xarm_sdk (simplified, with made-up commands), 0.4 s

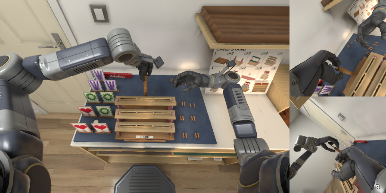R 453 -154 274, -63 78 0, 78 63 -1, 36, tips 15 21 125, 21 73 126, 4 72 126, -13 73 121, -27 74 109. L 505 -3 280, 0 0 -100, -89 45 0, 24, tips 16 -27 124, 24 -66 125, 6 -66 125, -10 -40 66, -21 -39 59. Base. Head 0 54. Camera 106 0 681, 58 0 -82, 0 -100 0
right.set_servo_cartesian([452.9, -154.5, 274.1, -85.1, -89.6, 34.1])
right.set_gripper_position(318)
right.move_thumb(15.1, 21.4, 124.6)
right.move_index(21.3, 72.6, 125.8)
right.move_middle(4.2, 72.0, 125.5)
right.move_ring(-12.7, 72.9, 121.4)
right.move_little(-27.4, 74.5, 109.3)
left.set_servo_cartesian([505.4, -3.1, 279.9, 179.9, -0.3, -116.8])
left.set_gripper_position(214)
left.move_thumb(15.5, -26.7, 124.0)
left.move_index(23.6, -66.2, 125.2)
left.move_middle(5.9, -65.5, 125.4)
left.move_ring(-10.0, -39.9, 65.5)
left.move_little(-21.1, -38.7, 59.2)
base.move(0.0, 0.0, 0.0)
head.move(0.0, 54.5)

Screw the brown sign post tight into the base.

right.set_servo_cartesian([453.1, -155.1, 273.9, -84.8, -89.6, 33.8])
right.move_thumb(15.2, 21.2, 124.6)
right.move_ring(-12.7, 72.5, 121.4)
right.move_little(-27.3, 74.6, 109.3)
left.set_servo_cartesian([505.7, -4.6, 279.2, 179.7, 0.2, -67.1])
left.set_gripper_position(99)
left.move_thumb(15.0, -32.2, 124.0)
left.move_index(23.6, -58.2, 125.3)
left.move_middle(5.9, -57.1, 125.5)
left.move_ring(-10.1, -40.0, 66.4)
left.move_little(-20.8, -38.7, 59.1)
head.move(0.1, 54.4)
